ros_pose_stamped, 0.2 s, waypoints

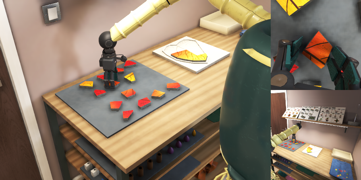R 817 57 32, 0 0 -100, -61 79 0, 68. Base. Camera -217 861 855, 60 -57 -56, -70 -71 -3
pose: {position: {x: 0.8171, y: 0.0573, z: 0.0323}, orientation: {x: -0.325, y: 0.946, z: 0.001, w: 0.002}}
gripper: {position: 0.0681}
base: {forward: 0.0000, left: 0.0000, turn_left: 0.000}

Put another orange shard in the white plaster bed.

pose: {position: {x: 0.8172, y: 0.0573, z: 0.0320}, orientation: {x: -0.325, y: 0.946, z: 0.001, w: 0.002}}
gripper: {position: 0.0471}
